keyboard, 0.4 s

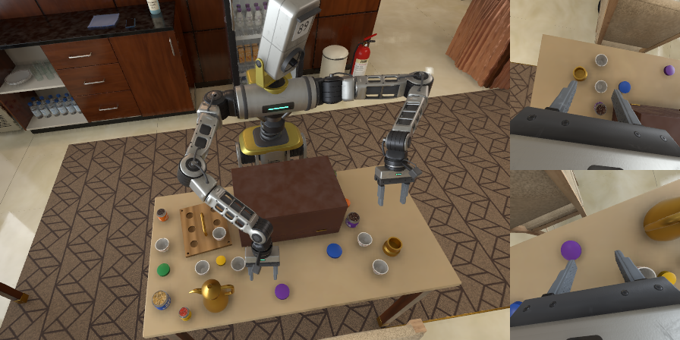R -19 1015 365, 0 95 -32, -100 0 -2, 71. L 421 847 550, 4 87 -48, -100 0 -7, 64. Base. Camera 1105, -4 77 64, 100 5 0

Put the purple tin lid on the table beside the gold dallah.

R> d53 f21 s22 k1 e10
